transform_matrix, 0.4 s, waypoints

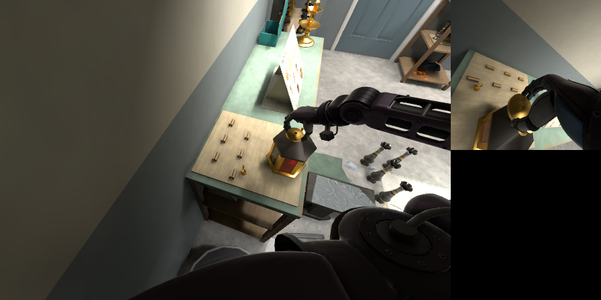R 399 -348 272, 2 -3 -100, 92 38 1, 45, tips 13 7 104, 20 66 105, 6 65 106, -8 36 47, -18 36 43. Base. Head -18 56. Camera 117 -26 719, 53 -17 -83, -31 -95 0
matrix: -0.383 0.923 0.025 0.399 0.923 0.384 -0.028 -0.348 -0.035 0.012 -0.999 0.272; gripper: 0.045; thumb: 0.013 0.007 0.104; index: 0.020 0.066 0.105; middle: 0.006 0.065 0.106; ring: -0.008 0.036 0.047; little: -0.018 0.036 0.043
base: 0.000 0.000 0.000
head: -0.313 0.979

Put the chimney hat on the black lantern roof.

matrix: -0.559 0.829 0.012 0.418 0.829 0.559 -0.022 -0.394 -0.025 -0.002 -1.000 0.270; gripper: 0.031; thumb: 0.013 0.021 0.103; index: 0.020 0.060 0.105; middle: 0.005 0.059 0.104; ring: -0.008 0.035 0.047; little: -0.018 0.035 0.043
head: -0.311 0.979
